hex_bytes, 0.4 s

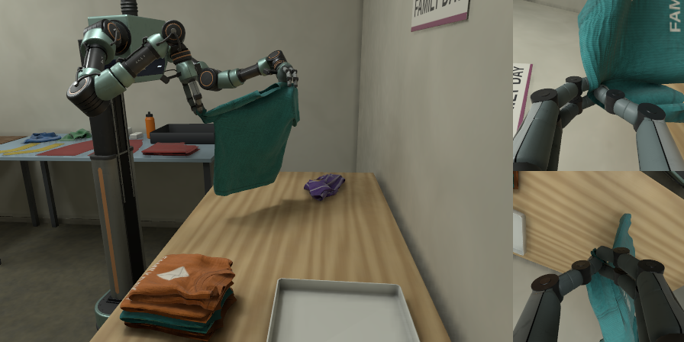R -183 157 1253, 27 96 -6, -33 15 93, 0, tips 0 -4 142, 12 6 145, -12 7 145. L 124 113 1469, 16 36 -92, -16 93 33, 0, tips 0 4 142, 12 -8 145, -12 -7 145. Base. Camera 565, -1 28 96, 100 3 0

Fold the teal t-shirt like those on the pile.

7FC7FE801800800800FFF8008008008008008008008008007FE7FF804800800800FFF800800800800800800800800800C5E67D651
